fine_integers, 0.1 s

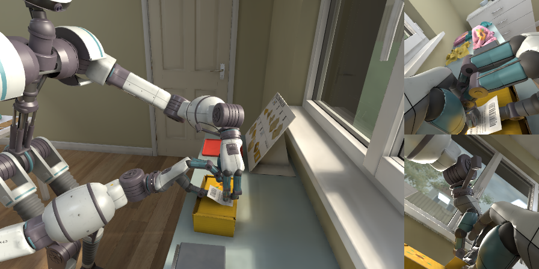R 727 -67 916, 92 9 -38, 38 3 92, 52, tips 21 22 153, 30 94 154, 6 94 154. L 777 -64 888, 3 -7 -100, -41 91 -8, 0, tips 21 -54 151, 31 -64 155, 6 -61 153. Base. Camera 858 -682 1346, -24 89 -39, 96 27 1
72666,-6659,91594,14345,15722,10526,5185,2096,2168,15250,2962,9369,15438,586,9417,15423,77677,-6405,88771,-6644,30552,-1163,0,2111,-5376,15133,3083,-6435,15465,636,-6078,15285,0,0,0

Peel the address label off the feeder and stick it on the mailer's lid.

72662,-6640,91583,14344,15722,10524,5198,2196,2168,15350,2963,9378,15437,590,9336,15419,77598,-6348,87671,-6647,30545,-1174,0,2450,-7186,14406,2867,-4833,14811,662,-5704,15091,18,1,2
